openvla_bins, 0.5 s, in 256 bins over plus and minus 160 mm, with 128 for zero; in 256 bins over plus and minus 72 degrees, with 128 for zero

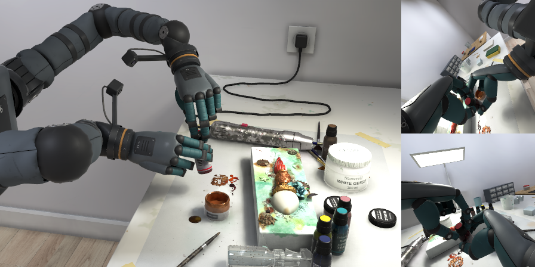R 2 39 963, 78 25 58, 60 1 -80, 20, tips 16 25 125, 23 60 125, 7 61 125, -10 43 56, -22 41 51. L -5 5 960, 20 96 19, -24 -14 96, 14, tips 16 -30 124, 25 -61 126, 6 -59 125, -10 -43 56, -22 -42 51. Camera 548, 1 -90 -44

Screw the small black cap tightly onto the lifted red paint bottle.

128 128 128 128 128 128 14 128 128 128 128 128 128 128 128 128 128 128 128 128 128 128 128 128 128 142 196 141 0 128 131 129 128 129 128 128 128 128 128 128 128 128 128 128
